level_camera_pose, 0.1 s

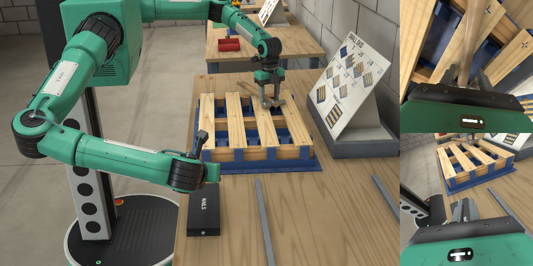R -14 615 1010, 25 46 85, 96 0 -28, 14. L 238 650 1573, 0 100 -1, 92 0 38, 54. Base. Camera 749, -3 45 89, 100 6 0
R497654502525546585596500472014 L560662643500600499592500538054 B500500500

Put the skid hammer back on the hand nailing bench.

L560662643500600499592500538014
